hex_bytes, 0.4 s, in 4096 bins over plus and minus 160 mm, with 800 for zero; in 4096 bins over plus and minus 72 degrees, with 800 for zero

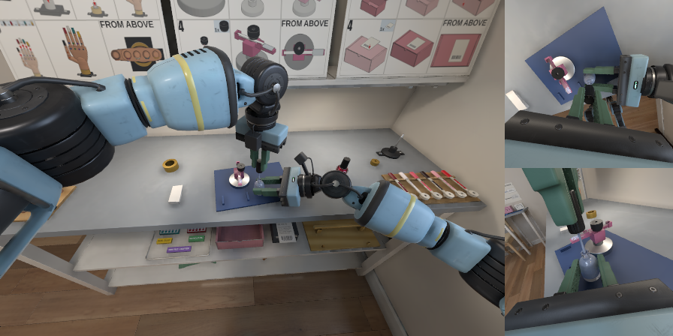R 20 399 347, -92 30 25, 26 -1 97, 32. L 19 309 345, 0 100 0, 86 0 -51, 16. Base. Head -1 43. Camera 1210, 0 68 73, 100 0 0

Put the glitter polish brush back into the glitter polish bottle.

800800800800800800D037E77B896C74E85A7FEECE800800800800800
